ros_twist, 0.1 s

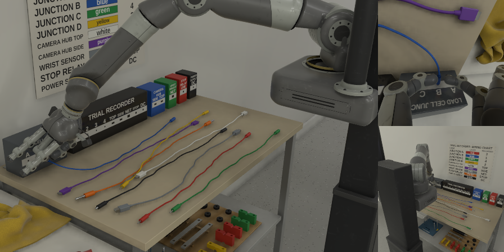R 723 453 57, 42 18 -89, -6 98 17, 13, tips 0 -19 158, 30 123 158, 0 17 160, -30 125 157. Base. Camera -388 1323 761, 52 -76 -40, -82 -58 3

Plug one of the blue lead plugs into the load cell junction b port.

twist: {linear: {x: -0.001, y: 0.000, z: -0.038}, angular: {x: 0.09, y: -0.01, z: 0.00}}
gripper: {position: 0.013}
thumb: {thumb_x: 0.000, thumb_y: 0.000, thumb_z: 0.000}
index: {index_x: 0.000, index_y: 0.000, index_z: 0.000}
middle: {middle_x: 0.000, middle_y: 0.000, middle_z: 0.000}
ring: {ring_x: 0.000, ring_y: 0.000, ring_z: 0.000}
cmd_vel: {linear: {x: 0.000, y: 0.000}, angular: {z: 0.00}}
